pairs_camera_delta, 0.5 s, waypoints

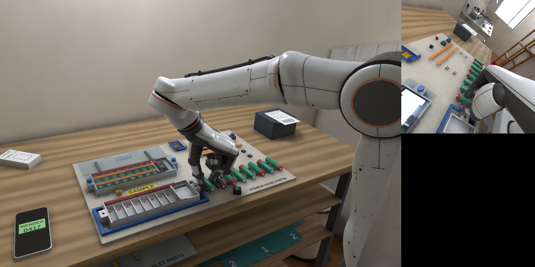R 18 126 880, -9 90 42, 86 -14 48, 2, tips 21 50 176, 23 83 177, 9 63 91, -14 58 81, -31 59 73. Base. Camera 1360, 4 -89 -45

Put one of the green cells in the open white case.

position x=-8 y=-22 z=-19 rotation rx=+0.0 ry=+0.4 rz=+0.3 grip=-2 thumb thumb_x=+1 thumb_y=+6 thumb_z=-2 index index_x=+1 index_y=-7 index_z=-2 middle middle_x=+0 middle_y=+0 middle_z=-1 ring ring_x=-1 ring_y=+3 ring_z=-2 little little_x=+1 little_y=+0 little_z=+0 | base forward=+0 left=+0 turn_left=+0.0
